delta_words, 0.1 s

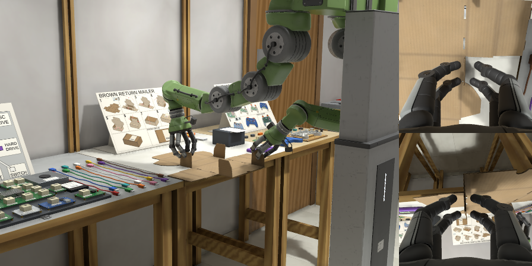R 241 446 1966, -54 72 43, -67 -6 -74, 24, tips 18 -23 146, 18 17 145, -18 17 145, -18 -17 145. L -55 444 1940, 21 97 -14, -65 3 -76, 24, tips 18 23 146, 18 -16 145, -18 -16 145, -18 17 145. Base. Camera 500, 0 18 98, 100 0 0

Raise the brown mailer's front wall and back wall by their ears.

R down 10 tipaway 0 open 6t500500501i500506502m500506502r500494502 L down 9 away 1 tipaway 0 open 6t500500501i500493501m500493501r500506501 B500500500
